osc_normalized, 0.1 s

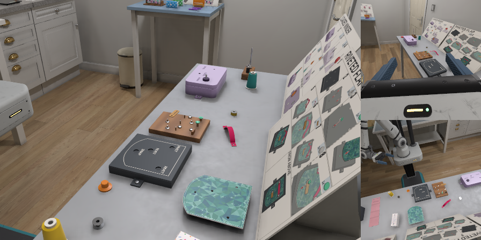R 350 -114 274, 50 86 -13, 86 -47 21, 110. Camera 845 -495 472, -25 83 -49, 95 30 2

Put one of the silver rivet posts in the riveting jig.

[0.054, 0.090, -0.029, -0.067, 0.113, 0.084, -1.00]
